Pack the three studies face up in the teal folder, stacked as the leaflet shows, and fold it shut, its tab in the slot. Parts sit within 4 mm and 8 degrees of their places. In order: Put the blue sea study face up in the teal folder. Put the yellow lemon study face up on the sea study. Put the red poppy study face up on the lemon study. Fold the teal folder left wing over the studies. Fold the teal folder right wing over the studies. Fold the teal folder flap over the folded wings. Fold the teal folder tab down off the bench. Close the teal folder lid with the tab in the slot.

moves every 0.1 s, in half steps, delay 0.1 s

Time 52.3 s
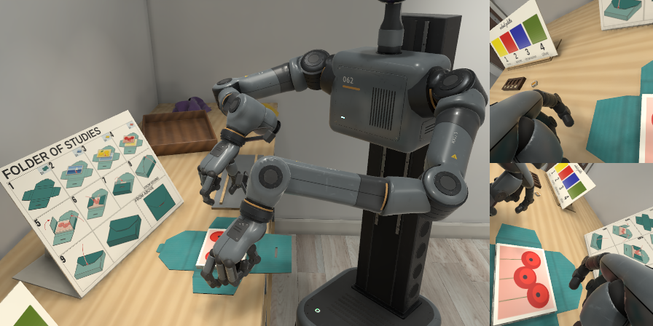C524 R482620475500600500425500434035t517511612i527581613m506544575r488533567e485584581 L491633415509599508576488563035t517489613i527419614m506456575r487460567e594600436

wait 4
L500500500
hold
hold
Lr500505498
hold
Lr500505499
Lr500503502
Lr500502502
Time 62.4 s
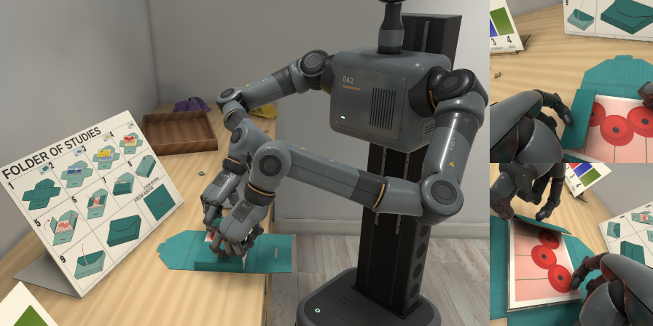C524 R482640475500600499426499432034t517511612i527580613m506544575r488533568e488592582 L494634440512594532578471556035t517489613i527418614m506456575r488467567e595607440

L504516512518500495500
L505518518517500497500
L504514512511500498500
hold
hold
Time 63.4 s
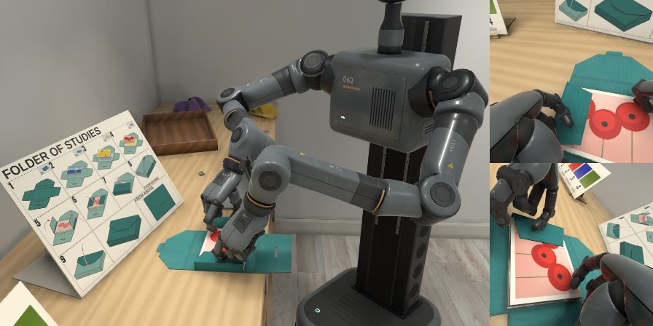C524 R482638478495600495430493429035t517511612i527582613m506544575r488533568e488591588 L495636443515588545577461551034t517489613i527421613m506456575r488467567e594607441

R486496543485478512500
R487514537489480509500
R492524523491486506500
R493524510495492504500
R497518501
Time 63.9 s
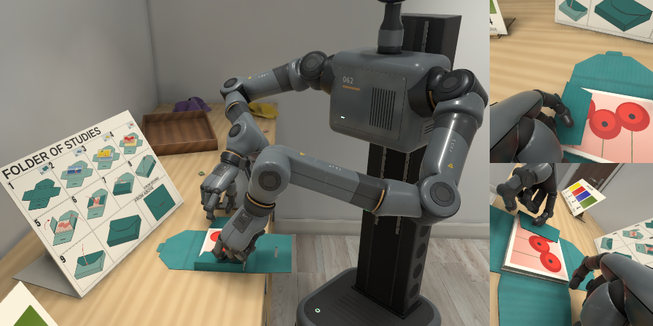C524 R479640485489598485442481421035t517511612i527582613m506544575r488533568e491588602 L495636443515588545577461551034t517489613i527421613m506456575r488467567e594608441

R499510494
R498506489
R497506486
R499502487
R499488490
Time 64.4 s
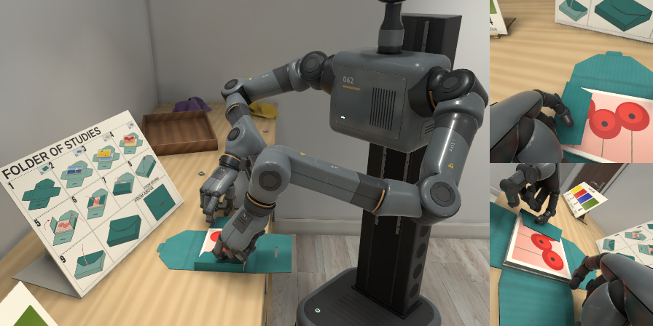C524 R479641484489598485443481420035t517511612i527582613m506544575r488533568e491589600 L495636443515588545577461551034t517489613i527420613m506456575r488467567e594608441

R499474490
R500476493
hold
hold
hold
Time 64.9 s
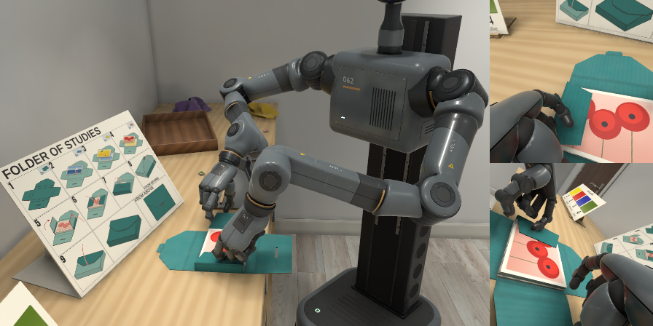C524 R479637482489598485443481420036t516511612i527582613m506544575r488533568e490588600 L495636443515588545577461551034t517489613i527421613m506456575r488467567e594608441

hold
R499490494
R499480490
R498476484
R498476482
R498476477
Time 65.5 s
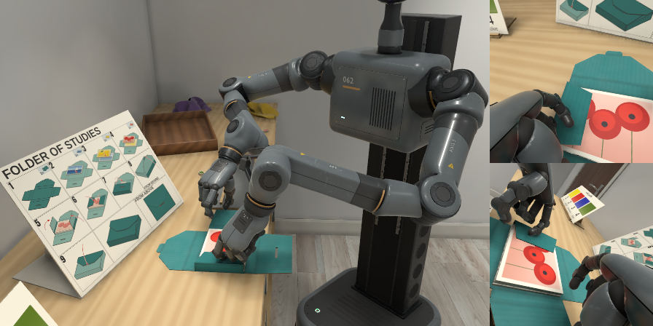C524 R479633480489598485443481420036t516510612i527582613m506544575r488533568e489586597 L495636443515588545577461551034t517489613i527421613m506456575r488467567e594608441

R497476476
R498486482
R498496492
hold
hold
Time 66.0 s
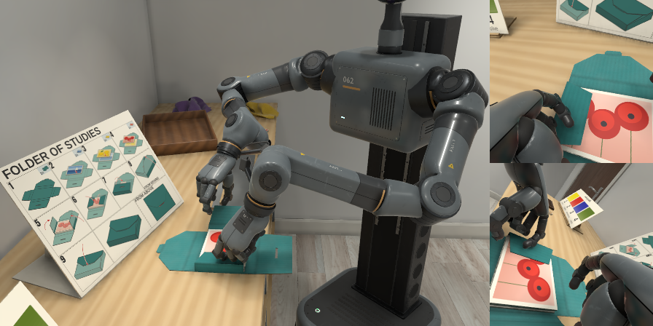C524 R478629477489598485443481420036t516510612i527582613m506544575r488533568e488586594 L495636443515588545577461551034t517489613i527421613m506456575r488467567e594608441

R497492483e494492487
R493482467500500500500
R493484457
R495492453500498500500
R494504455500496500500
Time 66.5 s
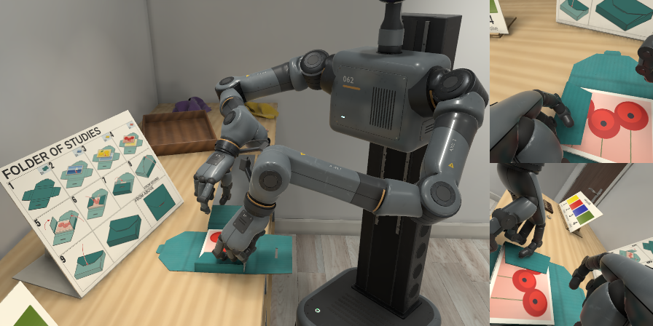C524 R477625470489598485443481420035t516511612i527582613m506544575r488533568e486585586 L495636443515588545577461551034t517489613i527420613m506456575r488467567e595607441

R491512458503492499500
R490518467507486497500
R488524478509480497500
R489530483507474497500
R492532483502470497500
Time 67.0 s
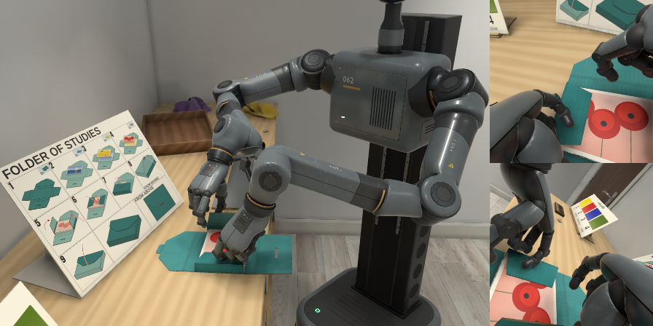C524 R475630461493599489454487412035t517511612i527582613m506544575r488533568e485585579 L495636443515588545577461551034t517489613i527421613m506456575r488467567e595607441

R495532482498470499500
R497530479496474499500
R496528473496480499500
R495524468498488499500
R497516479500496500500
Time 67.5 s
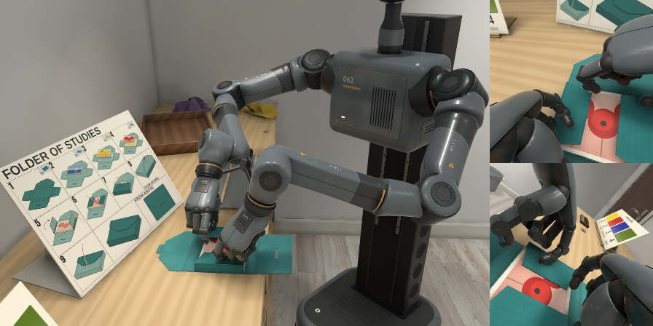C524 R474637455497599487476486404035t517511612i527582613m506544575r488533568e485585574 L495636442515588545577461551034t517489613i527420613m506456575r488467567e595607441

hold
hold
hold
R499506504 L499506494
R499506509 L499506490
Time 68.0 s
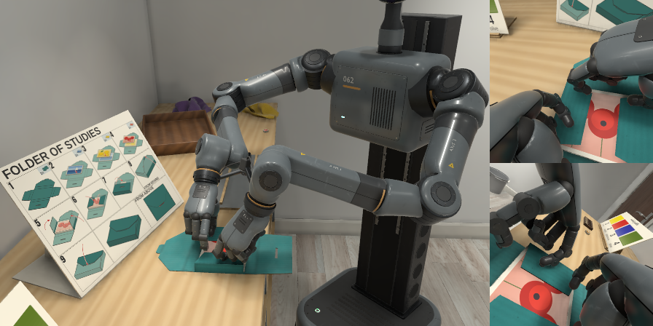C524 R474638454497599487477486404034t517512612i527582613m506544575r488533568e485585573 L495636442515588545577461551034t517489613i527420613m506456575r488467567e594607441

R498506511 L500506488500498500500
R498506511 L500506488
R500506507 L499506490
L500506493499498497500
hold
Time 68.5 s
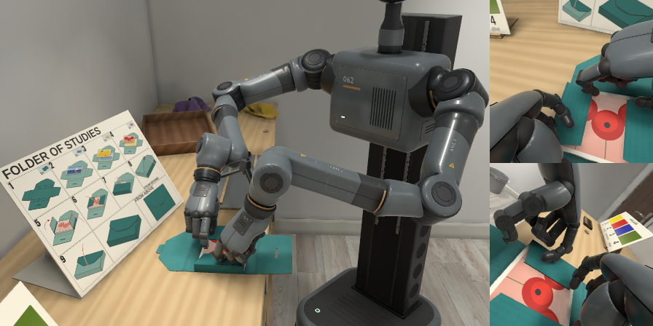C524 R474638455497599487477486404032t518514612i527582613m506544575r488533568e485585575 L495636441514588545577462551033t517489613i527421613m506456575r488467567e595607441

hold
hold
R501498498
R502494494503502499500
R501498484511502498500
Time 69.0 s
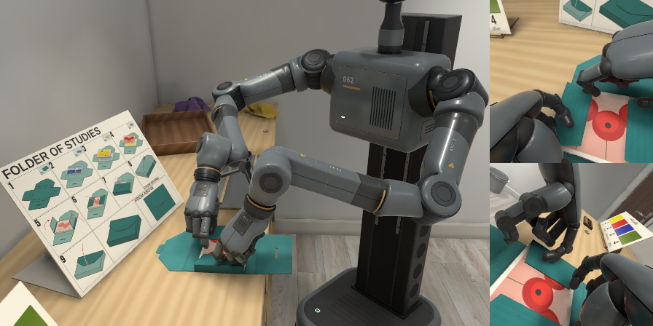C524 R474637455497599488476487404034t517512612i527582613m506544575r488533568e485585574 L494636441514588545577462552033t517489613i527421613m506456575r488467567e595607441

R498506477519500496500e497476450
R498512484518500495500
R499514497511500498500 L504504498
R499512502506500499500 L515492503493498503500
R499506502 L526482505485498509500
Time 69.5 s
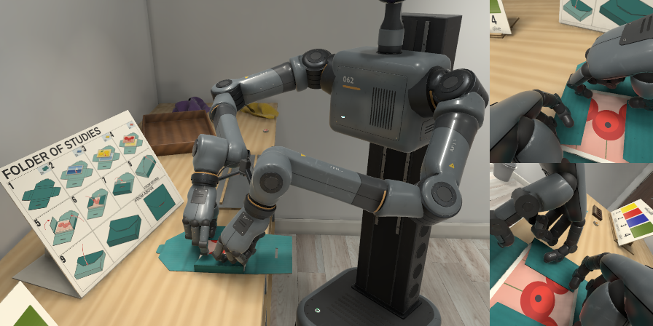C524 R474639452500600500476500403035t517511612i527581613m506544575r488533568e485581566 L496636441513589543577463553035t517489613i527419614m506456575r488467567e596608440

L534482499477500516500
L538490489472498520500
L540496486471498522500
L540496486471498522500
L542498484472498520500
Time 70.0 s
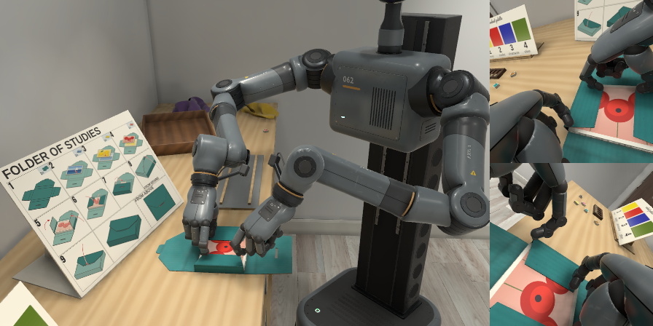C524 R474639452500600500476500403035t517511612i527581613m506544575r488533568e485581566 L506633437494598519580493560035t517489613i527419614m506456575r488467567e614614439

L542498484472500520500
L540498486471500522500
L539500485471498522500
L538504486471498522500
L535508487471498522500
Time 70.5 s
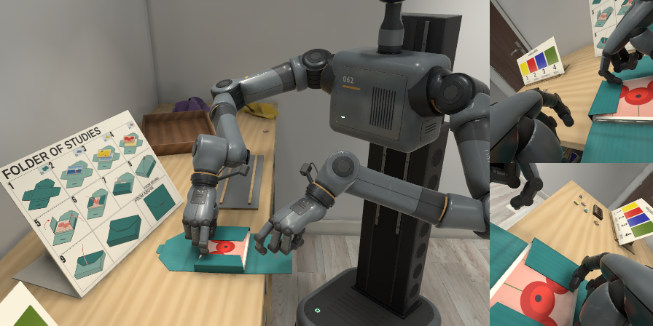C524 R474639452500600500476500403035t517511612i527581613m506544575r488533568e485581566 L516632432474596492577526559035t517489613i527419614m506456575r488467567e634618441

L528520490472498525500
L519534493472498525500e556522542
L508552498472498525500
L501560503474500521500
L498544503484502513500
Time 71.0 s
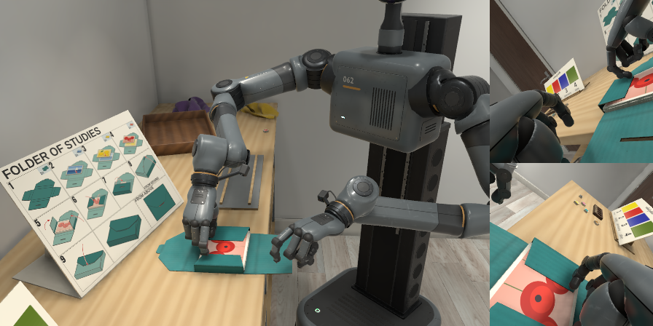C524 R474639452500600500476500403035t517511612i527581613m506544575r488533568e485581566 L520641430454583468567556549035t517489613i527419614m506456575r488467567e648625454

hold
hold
L500502500
L496502499
L477500499501500498500
L460494500503498495500
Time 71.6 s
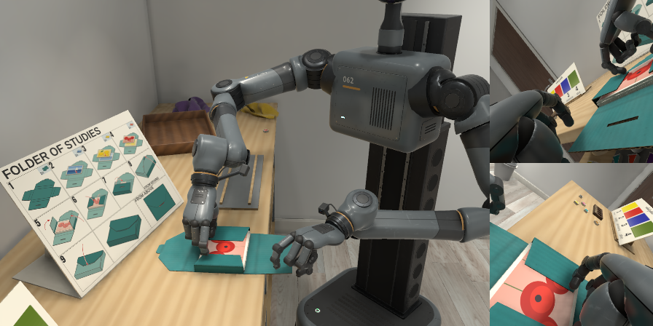C524 R474639452500600500476500403035t517511612i527581613m506544575r488533568e485581566 L519643430452581466566559547035t517489613i527419614m506456575r488467567e646626456

L466476497509498487500
L481460497517500478500
L487458498521500471500e449468443
L484460499521500468500
L474460500520500470500
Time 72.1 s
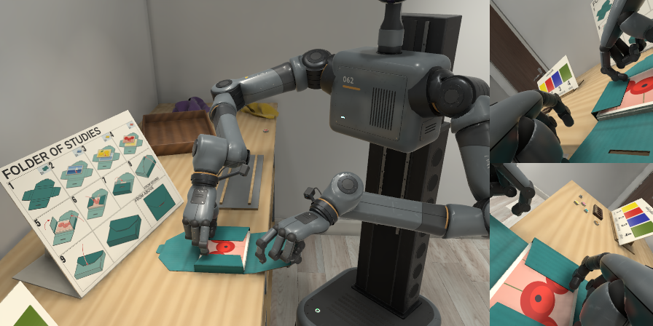C524 R474639452500600500476500403035t517511612i527581613m506544575r488533568e485581566 L512636430468592477574539554035t517489613i527419614m506456575r488467567e632621444

L463458502520500473500
L455462504520502480500
L447466501521502490500
L440478496526502498500
L437492494529504503500
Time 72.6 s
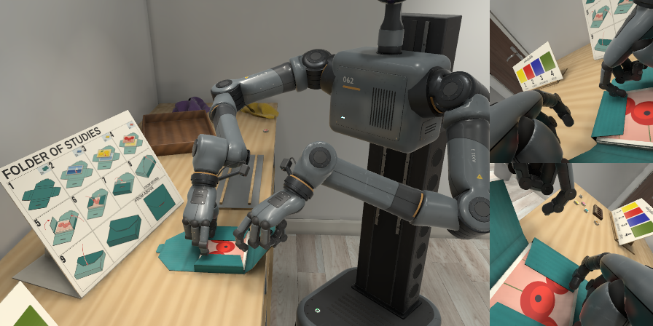C524 R474639452500600500476500403035t517511612i527581613m506544575r488533568e485581566 L500626431485599500581512558036t517489613i527419614m506456575r488467567e611615440

L441510495528504504500
L446522495528502504500
L453528495530502505500
L457530496532502506500
L466532497530502505500
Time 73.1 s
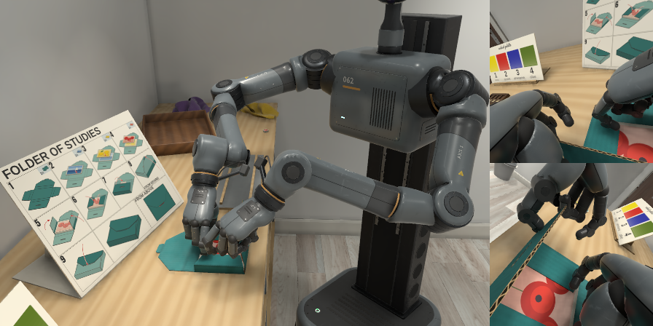C524 R474639452500600500476500403034t517512612i527581613m506544575r488533568e485581566 L487630432483595526582499557036t517490613i527419614m506456575r488467567e600613443

L471532497529500507500
L473532497526500505500
L478530497521500504500
L487522498512498503500
L494516498
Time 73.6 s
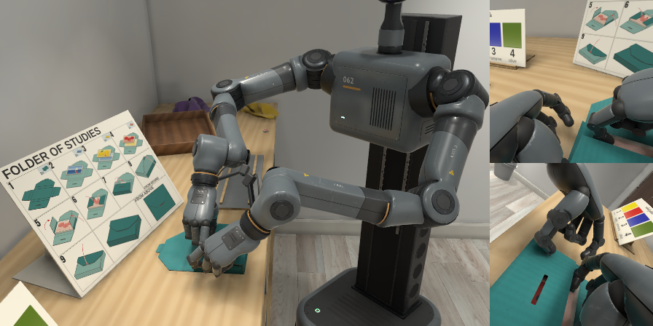C524 R474639452500600500476500403034t517512612i527581613m506544575r488533568e485581566 L479638432479585549583489554036t518490613i527419614m506456575r488467567e595613445

hold
hold
hold
R480490508501506498500
R460476514503512499500
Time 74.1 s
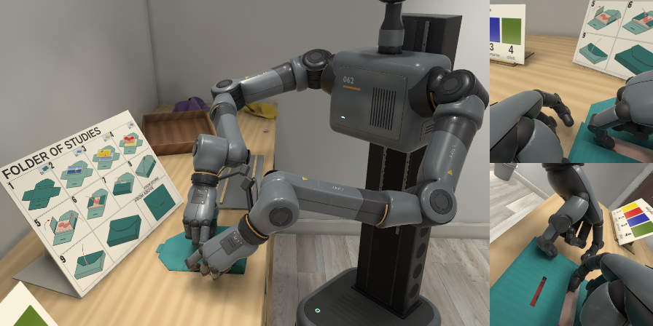C524 R473638453500600501475501403035t517511612i527581613m506544575r488533568e484581566 L479638432479584549583489555036t519490612i527419614m506456575r488467567e595613445

R447478515503524499500
R444494516505532496500
R442502515505536496500
R442502512504538498500
R443500513507536497500
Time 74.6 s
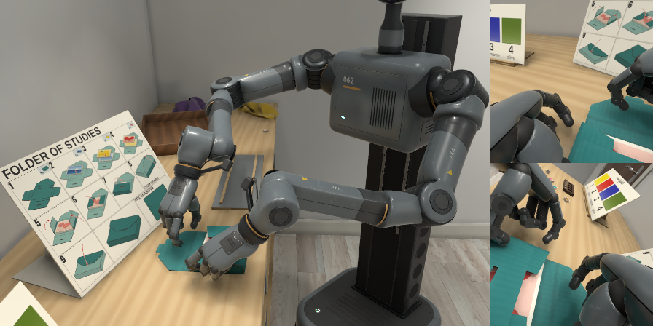C524 R458636458504600504448505415035t517511612i527582613m506544575r488533568e484580566 L479638432479584549583489555036t519490612i527419614m506456575r488467567e595612445

R442500515507536497500
R443502513506536499500e501492484
R446502513506534499500
R467500507504520498500
hold
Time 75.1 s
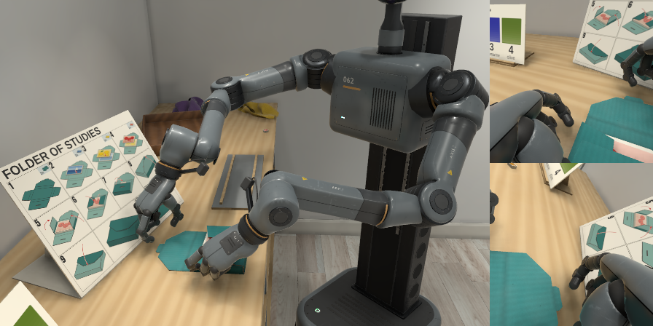C524 R445635462508599507425511434035t517511612i527582613m506544575r488533568e485578562 L479638432479584549583489555036t519490612i527419614m506456575r488467567e595613445

R497502501
hold
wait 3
R497504498
hold
hold
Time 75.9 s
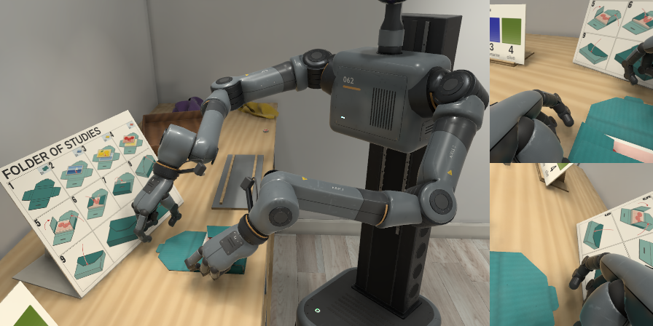C524 R445636462508599507425511434035t517511612i527582613m506544575r488533568e485579562 L479638432479584549583489555036t519490612i527419614m506456575r488467567e595613445

hold
R499520497
R501536496
R501534496
R502522497
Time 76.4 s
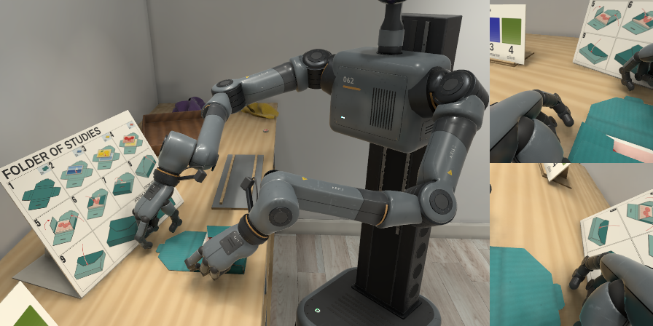C524 R445641461508599507426511434035t517511612i527582613m506544575r488533568e485581561 L479638432479584549583489555036t519490612i527419614m506456575r488467567e595613445

R511514498
R517504499
R512500500
R501496498499500502500
R498502499491500511500
